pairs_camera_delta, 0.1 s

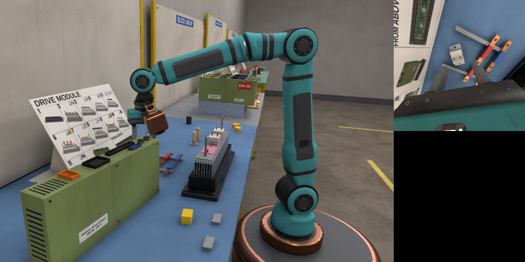R -192 38 1055, -4 96 28, 92 -8 38, 56. Camera 433, 4 -96 -28

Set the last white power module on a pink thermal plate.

position x=-6 y=+10 z=+4 rotation rx=+0.0 ry=-1.7 rz=-0.1
